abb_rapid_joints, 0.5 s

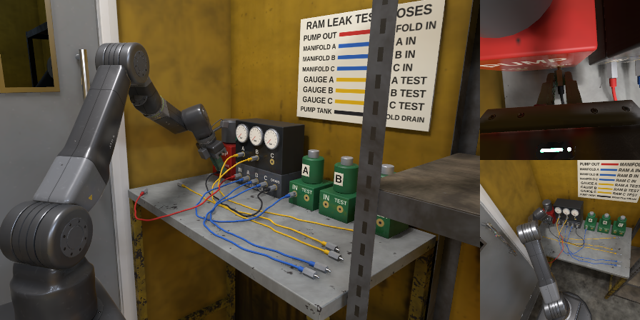R joints -38 49 64 -22 47 48, 684 332 44, 45 1 -89, 3 -100 1, 15. Torso joints 325. Base. Camera -31 -711 376, 59 77 -23, 79 -61 0
MoveAbsJ [-37.9,48.9,63.5,-21.8,47.5,48.3], vmax, fine, tool0;
g_MoveTo 14.6;
Set_torso [325.3];
Set_base [0.0,0.0,0.0];

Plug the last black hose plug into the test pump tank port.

MoveAbsJ [-37.2,50.3,61.0,-21.3,48.1,47.0], vmax, fine, tool0;
g_MoveTo 0.0;
Set_base [-0.3,0.0,0.0];
